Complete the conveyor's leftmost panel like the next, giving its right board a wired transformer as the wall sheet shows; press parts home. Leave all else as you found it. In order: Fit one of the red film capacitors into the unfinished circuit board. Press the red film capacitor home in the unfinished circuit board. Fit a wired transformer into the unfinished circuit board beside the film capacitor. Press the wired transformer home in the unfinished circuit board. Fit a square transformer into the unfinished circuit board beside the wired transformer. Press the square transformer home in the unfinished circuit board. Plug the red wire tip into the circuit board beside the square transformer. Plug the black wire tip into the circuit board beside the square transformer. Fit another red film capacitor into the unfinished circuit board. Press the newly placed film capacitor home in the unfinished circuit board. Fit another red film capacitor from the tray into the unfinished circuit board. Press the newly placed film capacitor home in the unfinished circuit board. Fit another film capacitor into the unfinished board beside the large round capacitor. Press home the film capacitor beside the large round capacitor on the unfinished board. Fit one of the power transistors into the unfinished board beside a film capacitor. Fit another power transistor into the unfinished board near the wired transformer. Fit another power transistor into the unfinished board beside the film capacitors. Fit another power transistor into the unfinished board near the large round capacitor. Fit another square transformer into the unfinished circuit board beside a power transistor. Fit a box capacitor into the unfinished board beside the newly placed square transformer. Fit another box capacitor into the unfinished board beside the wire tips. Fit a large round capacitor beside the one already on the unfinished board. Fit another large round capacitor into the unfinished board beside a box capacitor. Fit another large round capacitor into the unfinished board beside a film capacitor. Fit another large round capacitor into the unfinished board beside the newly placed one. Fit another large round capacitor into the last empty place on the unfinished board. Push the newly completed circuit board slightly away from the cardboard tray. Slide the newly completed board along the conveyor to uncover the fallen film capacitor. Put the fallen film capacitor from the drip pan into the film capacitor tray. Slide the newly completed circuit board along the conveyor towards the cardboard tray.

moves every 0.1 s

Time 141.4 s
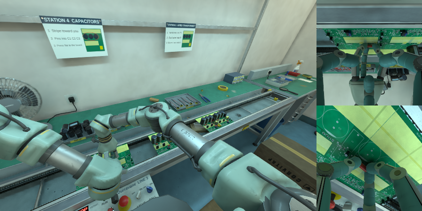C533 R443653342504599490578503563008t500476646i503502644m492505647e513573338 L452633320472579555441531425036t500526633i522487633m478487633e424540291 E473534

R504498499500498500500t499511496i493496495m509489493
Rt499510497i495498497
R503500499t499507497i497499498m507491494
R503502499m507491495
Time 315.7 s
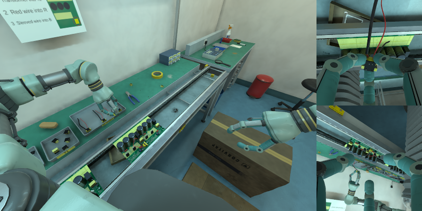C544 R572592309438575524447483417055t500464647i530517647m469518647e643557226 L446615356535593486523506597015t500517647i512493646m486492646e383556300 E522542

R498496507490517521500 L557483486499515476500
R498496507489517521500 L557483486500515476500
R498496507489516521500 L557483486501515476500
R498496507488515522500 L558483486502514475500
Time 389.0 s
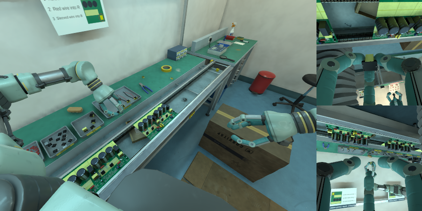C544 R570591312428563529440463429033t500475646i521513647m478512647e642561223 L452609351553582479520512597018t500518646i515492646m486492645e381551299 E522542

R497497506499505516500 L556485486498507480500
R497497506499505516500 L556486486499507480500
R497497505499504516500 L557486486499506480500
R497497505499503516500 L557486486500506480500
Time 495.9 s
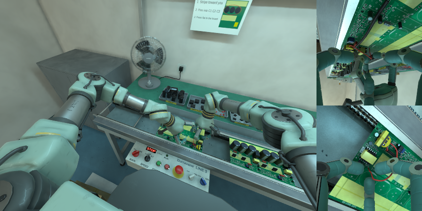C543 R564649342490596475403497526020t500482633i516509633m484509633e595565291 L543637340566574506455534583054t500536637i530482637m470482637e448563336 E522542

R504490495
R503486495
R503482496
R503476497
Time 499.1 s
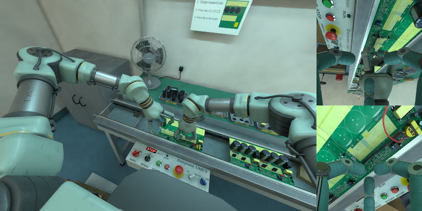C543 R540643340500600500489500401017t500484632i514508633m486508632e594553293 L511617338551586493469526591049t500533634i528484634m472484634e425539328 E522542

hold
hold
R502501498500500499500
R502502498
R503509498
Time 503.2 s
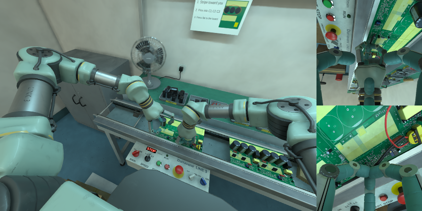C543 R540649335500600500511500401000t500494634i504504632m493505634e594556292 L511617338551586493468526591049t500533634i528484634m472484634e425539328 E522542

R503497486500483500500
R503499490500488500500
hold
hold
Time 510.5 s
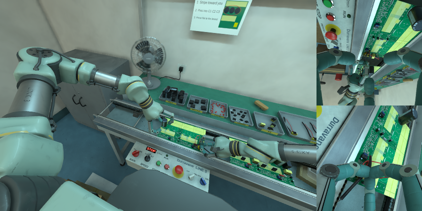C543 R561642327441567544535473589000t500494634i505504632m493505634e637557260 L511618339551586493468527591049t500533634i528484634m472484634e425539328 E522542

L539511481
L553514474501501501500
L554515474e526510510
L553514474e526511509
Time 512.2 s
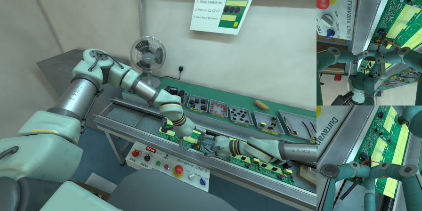C543 R560641327441567544535473589000t500494634i505504632m493505634e637555261 L544625324551586494467526591055t500535636i531482637m469482637e460544337 E522542

R502496503
hold
R502499501
hold
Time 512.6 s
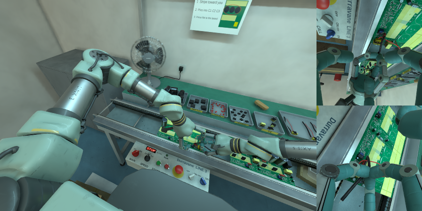C543 R561640328441567544535473589000t500494634i505504632m493505634e636553261 L544625324551586494467526591055t500535636i531482637m469482637e460544337 E522542

hold
hold
Ri483489481
Rt500511489i489492487m516490484
Rt500497496i502500496m502498494
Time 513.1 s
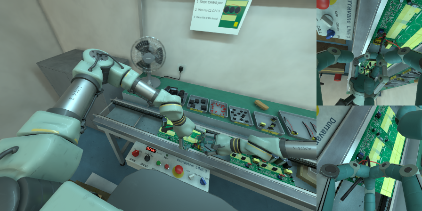C543 R561640328441567544535473589000t500494634i505504632m493505634e636553261 L544625324551586494467526591055t500535636i531482637m469482637e460544337 E522542

Rt500487500i511505500m491504498
Rt500486501i512506502m489505500
R502501500t500489501m490506502
Rt500496500i505503502
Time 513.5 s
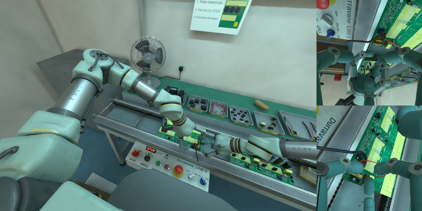C543 R561640328441567544535473589022t500480633i516509633m484509632e636553261 L544625324551586494467526591055t500535636i531482637m469482637e460544337 E522542

hold
R502501500
R504499499
R505497497
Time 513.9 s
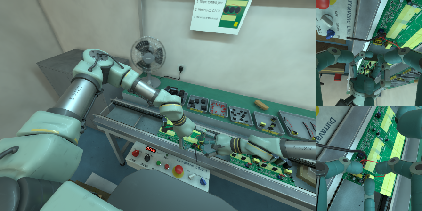C543 R561639328441567544535473589023t500480633i517510633m483510632e636553261 L544625324551586494467526591055t500535636i531482637m469482637e460544337 E522542

R508494495
R510492493
R513489492
R514487491
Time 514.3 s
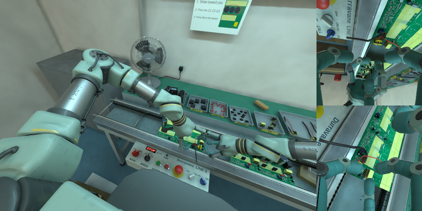C543 R564636326441567544535472589023t500480633i517510633m483510632e638549259 L544625324551586494467526591055t500535636i531482637m469482637e460544337 E522542

R515486491
R514488491
R510492494
hold
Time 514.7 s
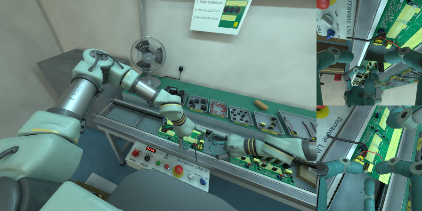C543 R568631323441567544535472589023t500480633i517510633m483510632e640543255 L544625324551586494467526591055t500535636i531482637m469482637e460544337 E522542

hold
hold
R503500499496505499500t500501500m501499500 L498502497500501500500
R504499498491511498500 L495502495500501499500
R504498497488515497500 L492503494500501499500
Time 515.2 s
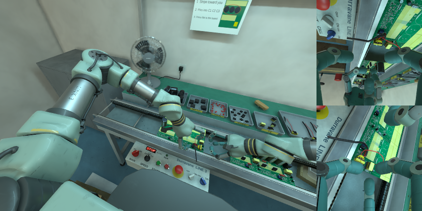C543 R569631322444570544540476588022t500481633i517510633m483510632e639541255 L543625324552585493468526591055t500535636i531482637m469482637e459544337 E522542

R503498497487516497500 L492503493500501499500
R504498497488516497500 L492503493500502499500
R504498497489517497500e488499518 L493503493499502499500
R505498497490517498500e490506516 L493503493
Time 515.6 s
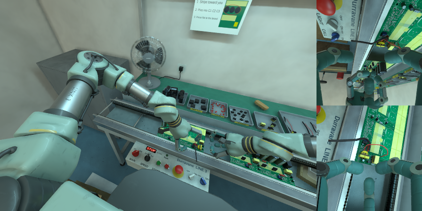C543 R570630321456579543558488581022t500481633i517510633m484509632e639539255 L540626322553584492470527592055t500535636i531482637m469482637e455545337 E522542

R505498497490517498500e489509518 L493503493500501499500
R505499497490517497500e488508521 L493504492500502499500
R504498497490518497500e485506525 L493504493
R504498497491518497500 L493503493500502499500
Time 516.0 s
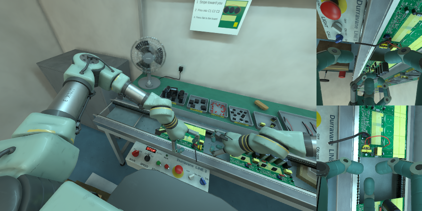C543 R570630320468585541574495567022t500481633i517510633m484509632e641544253 L537627321555583491472528592055t500535636i531482637m469482637e451547337 E522542

R505499496492518497500 L493504493
R504499497493518496500 L493503492499502499500
R504499497493519496500 L493503492
R504499497494519496500 L493503492
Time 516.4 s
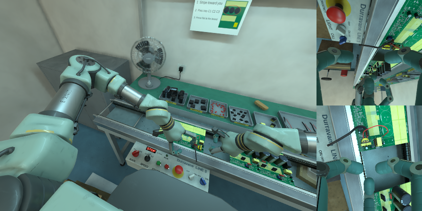C543 R572630319482591538588497548022t500481633i517510633m484509632e639544256 L534627319556582489474529592055t500535636i531482637m469482637e447548337 E522542

R504498497494519496500 L492504492500501499500
R504499497495519496500 L493504492500502499500
R504499497495519496500 L493504492500502499500
R504499497496519496500 L493503492500502499500
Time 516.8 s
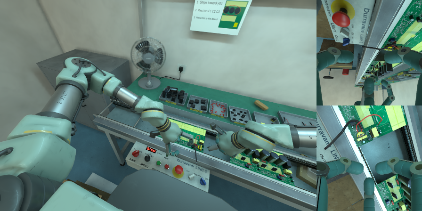C543 R573629318495594535597496525022t500481633i517510633m484509632e636542261 L531628317557581489476530592055t500535636i531482637m469482637e444550336 E522542

R504499497497519496500 L493503492
R503500497498516496500 L493503492500502499500
R503500497498512497500 L493504492
R503500498499507498500
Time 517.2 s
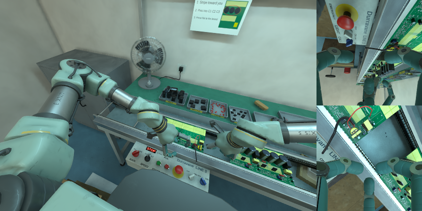C543 R574628317507595531600491505022t500481633i517510633m484509632e632540265 L528628316559580488478530593055t500535636i531482637m469482637e439551335 E522542

L499503494
hold
hold
hold
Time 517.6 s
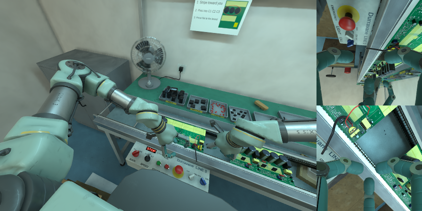C543 R574628317508595530600491502022t500481633i517510633m484509632e631540266 L528628316559580487479530593055t500535636i531482637m469482637e439551335 E522542

R499502500496511504500 L501503495
R496503500493522508500
R494504500490530509500
R493504499490531509500
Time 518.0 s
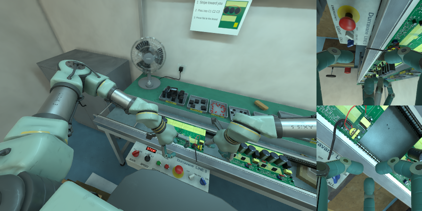C543 R572629317507597522598497480022t500481633i517510633m484509632e630543268 L528628315559580487479530593055t500535636i531482637m469482637e439551335 E522542

R493504499489531507500
R494504499489532506500
R494503499489532505500
R494503499489532504500
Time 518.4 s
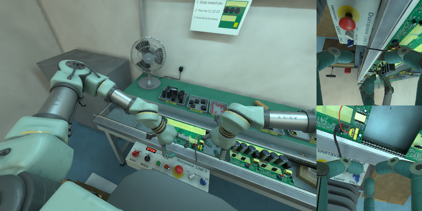C543 R569630316504600505582499443022t500481633i517510633m484509632e628547271 L528628315559580487479530593055t500535636i531482637m469482637e439551335 E522542

R494504499489532502500
R493504500489532501500
R493504500489532499500
R493504499488531498500
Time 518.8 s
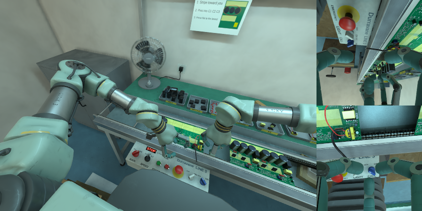C543 R566630316501599489552490415022t500481633i517510633m484509632e623550275 L528628315559580487479530593055t500535636i531482637m469482637e439551335 E522542

R494504499488531497500
R494504499488531496500
R494504499488531495500
R494504499487530494500
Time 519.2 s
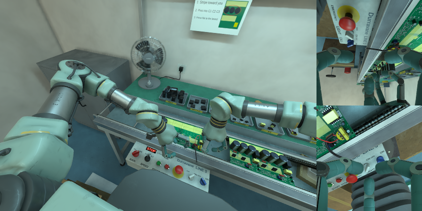C543 R563631315499596473514474404022t500481633i517510633m484509632e618554280 L528628315559580487479530593055t500535636i531482637m469482637e439551335 E522542

R493504498487530492500
R493505498486530491500
R493505498486529489500
R494504499486529489500
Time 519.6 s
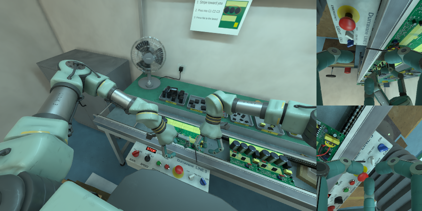C543 R560633315496590458474458413022t500481633i517510633m484509632e611557284 L528628315559580487479530593055t500535636i531482637m469482637e439551335 E522542

R494504498487528487500
R494505498486527486500
R493505497486526485500
R493505497485526484500
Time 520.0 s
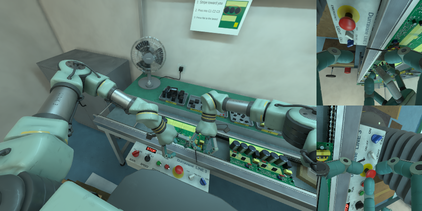C543 R557633314494584445443452433022t500481633i517510633m484509632e603560288 L528628315559580487479530593055t500535636i531482637m469482637e439551335 E522542

R494505496485525483500
R494505496485524483500
R495510495487520484500
R496515495489516487500
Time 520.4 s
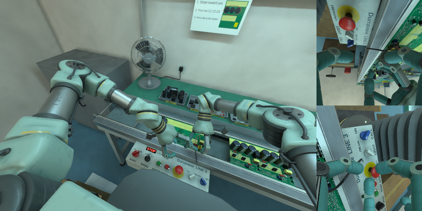C543 R554635314491572432414459469022t500481633i517510633m484509632e594565292 L528628315559580487479530593055t500535636i531482637m469482637e439551335 E522542

R498518494493509492500
R500517494497504496500
R502512494
hold
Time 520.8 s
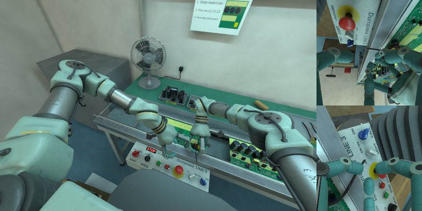C543 R553641314490569428409464479022t500481633i517510633m484509632e588570293 L528628315559580487479530593055t500535636i531482637m469482637e439551334 E522542

hold
hold
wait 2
R501500493
R500500492
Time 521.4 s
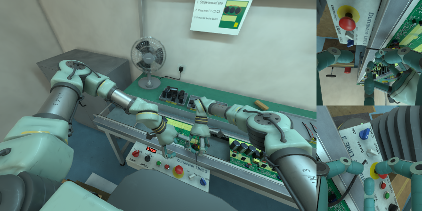C543 R553641313490569428409464478022t500481633i517510633m484509632e588570293 L528628315559580487479530593055t500535636i531482637m469482637e439551335 E522542

hold
hold
hold
R502506494500500500500
R502511493
